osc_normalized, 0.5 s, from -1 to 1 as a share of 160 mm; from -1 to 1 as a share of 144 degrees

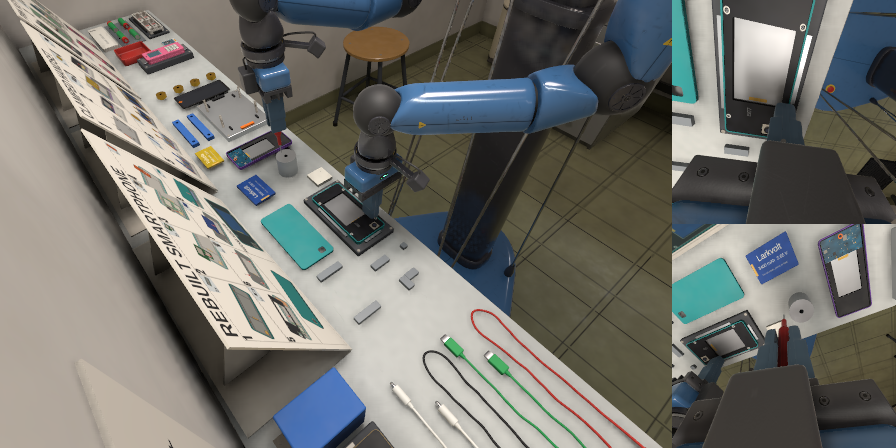R 409 -203 158, 0 0 -100, -23 -97 0, 13. L 342 -3 34, 0 0 -100, -100 0 0, 0. Base. Camera 693 349 605, -38 -50 -78, -78 63 -2

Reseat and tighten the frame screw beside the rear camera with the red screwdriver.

[0.000, 0.000, 0.000, 0.000, 0.000, 0.000, 1.00, 0.004, 0.005, -0.002, 0.000, 0.000, 0.000, 0.94, 0.000, 0.000, 0.000]
